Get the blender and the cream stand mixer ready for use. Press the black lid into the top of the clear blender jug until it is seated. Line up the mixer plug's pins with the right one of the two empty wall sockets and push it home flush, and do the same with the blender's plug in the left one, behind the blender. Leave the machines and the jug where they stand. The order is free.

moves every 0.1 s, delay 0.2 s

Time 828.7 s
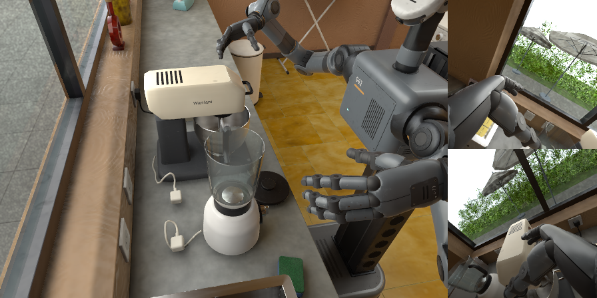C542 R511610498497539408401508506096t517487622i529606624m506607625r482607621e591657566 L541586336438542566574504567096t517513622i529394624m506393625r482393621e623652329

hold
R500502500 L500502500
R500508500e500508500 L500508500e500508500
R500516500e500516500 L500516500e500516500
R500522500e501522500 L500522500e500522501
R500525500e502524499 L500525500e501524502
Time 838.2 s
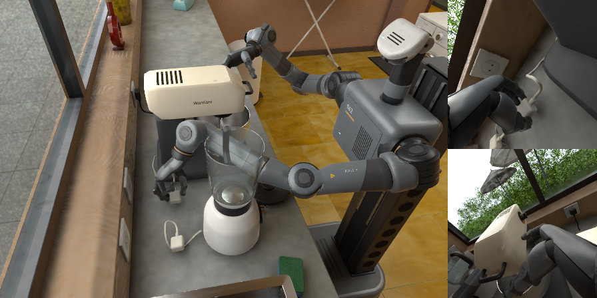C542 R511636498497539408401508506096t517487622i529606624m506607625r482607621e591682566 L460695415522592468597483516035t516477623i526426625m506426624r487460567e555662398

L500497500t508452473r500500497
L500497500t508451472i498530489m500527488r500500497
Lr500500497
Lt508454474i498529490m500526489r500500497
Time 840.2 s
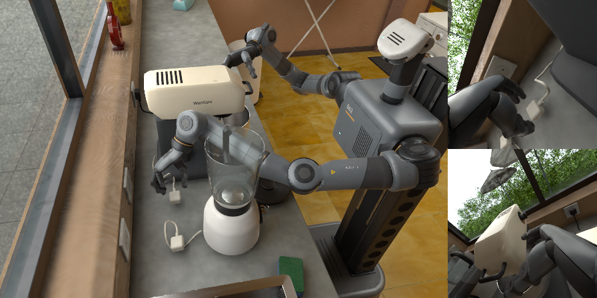C542 R511636499497539408401508506096t517487622i529606624m506607625r482607621e591682566 L460686416519592466598486517054t517489624i527418625m506418625r487460566e554658399

hold
hold
hold
L500501500t500498500m500501500
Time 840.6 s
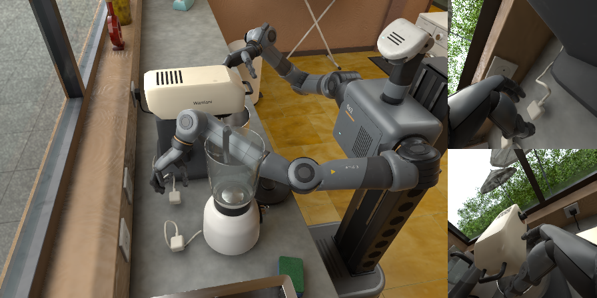C542 R511636498497539408401508506096t517487622i529606624m506607625r482607621e591682566 L460686416519592466598486517057t516490623i527417625m506416625r487460567e554658399

L500508499500499500500t501495500i500501500m500502500
L500515497t501486499i500506500m500506499r500500498
L500517497501498500500t500496500i500502500m500502500r500500501
L500516497501498500500i500502500m500502500r500500501
L500514498i500501500m500501501r500500501
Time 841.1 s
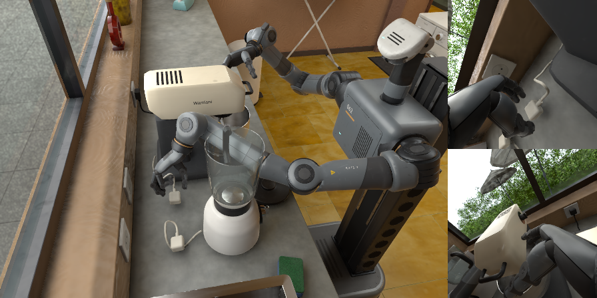C542 R511636499497539408401508506096t517487622i529606624m506607625r482607621e591682566 L459689416520592466597486518050t517485623i527418625m506419625r487460566e554659399

L500511499500499500500t500499500i500503500m500503500
Lt500492500i499508500m500508500
Lt500489500i499512500m500512500
Lt500489500i499512500m500512500
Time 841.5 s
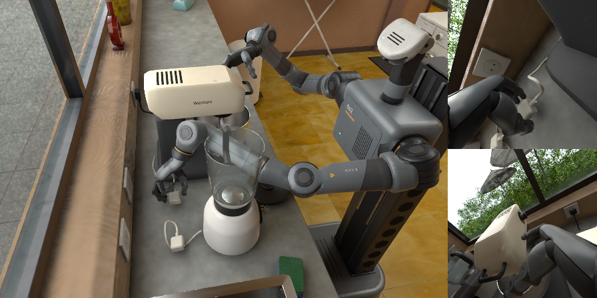C542 R511636498497539408401508506096t517487622i529606624m506607625r482607621e591682566 L459696415520592467597485520046t517484623i526421625m506421625r487460567e555662399

L501498499t501492498i500504499m500504498r500500499
Lt503469489i499513496m500512494r500500497
L500498500t506451476i498522491m500521489
L500497500t507450473i498527490m500525488r500500497
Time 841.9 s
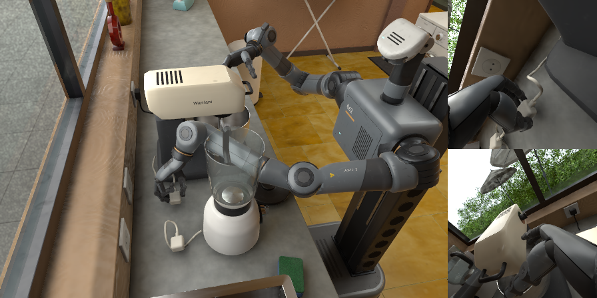C542 R511636499497539408401508506096t517487622i529606624m506607625r482607621e591682566 L459696415521592467597485520033t517479624i526429625m506430626r487460567e555662399

L500497500t508450472i497530489m500529487r500500497
Lm500529486r500500497
L500499500r500500497
Lr500500497
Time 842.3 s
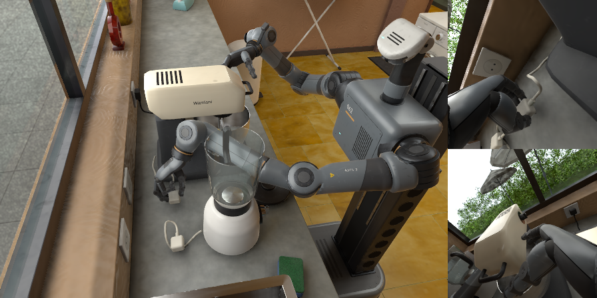C542 R511636499497539408401508506096t517487622i529606624m506607625r482607621e591682566 L459695415521592467597485520029t516474623i526428625m506428624r487460563e555662399

hold
L501498500r500499498
L501489499500500502500
L501481497499499505500
